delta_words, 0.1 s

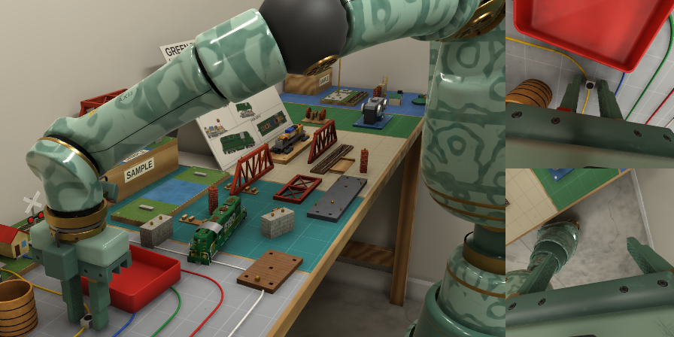R 520 128 1433, 0 100 0, 65 0 76, 110. L -206 406 574, -1 100 2, 92 2 -40, 27. Base. Camera 421, 0 34 94, 100 0 0

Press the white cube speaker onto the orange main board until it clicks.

R right 0 L down 1 B500500500
